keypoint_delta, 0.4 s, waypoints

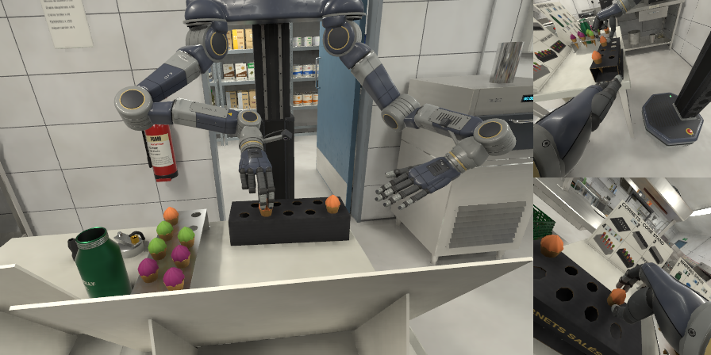R -19 336 615, 4 92 -39, 15 -39 -91, 32, tips 15 22 124, 24 69 126, 6 69 125, -10 43 57, -22 41 52. L 367 378 710, -17 89 43, 95 3 31, 27, tips 55 -104 74, 26 -139 103, 5 -154 102, -17 -145 97, -40 -123 85. Base. Camera 434, -2 40 92, 100 4 0

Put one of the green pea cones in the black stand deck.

R500496501497507515502494484t500492500i500510500m500509500r500498506l500499504 L498500500507499502498500499t500500500i500495494m500501500r500500500l500500500 B500500500
